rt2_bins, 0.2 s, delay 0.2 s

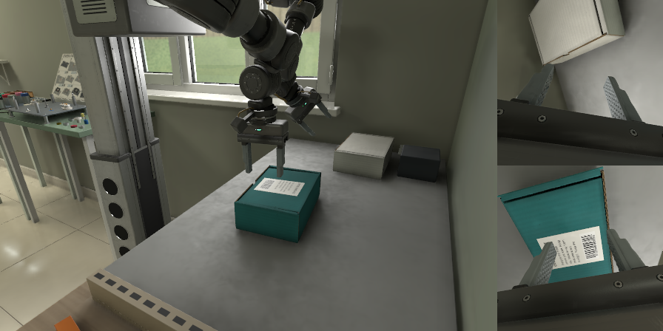R 420 -126 935, 2 1 -100, -100 6 -2, 70. L 499 239 960, 53 45 -72, -55 -47 -69, 70. Base. Camera 625 -751 1224, -34 86 -39, 94 35 -3

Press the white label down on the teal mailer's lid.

0 128 109 135 128 130 128 92 128 128 128 128 128 128 93 128 128 128
